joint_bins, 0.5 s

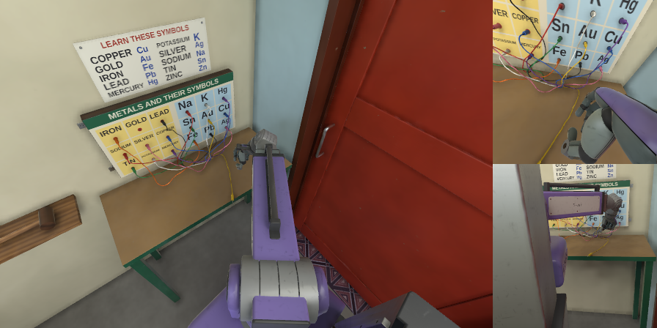R joints 45 83 13 32 -63 -20, 513 -301 127, 6 42 -91, 89 -43 -14, 9, tips 18 28 104, 18 67 105, 6 36 87, -8 31 78, -18 32 70. Torso joints 656. Base. Camera 12 115 855, 48 -46 -74, -69 -72 0

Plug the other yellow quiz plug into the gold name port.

137 120 142 149 96 49 24 128 128 128 128 128 128 128 128 128 128 128 128 128 128 128 128 128 128 128
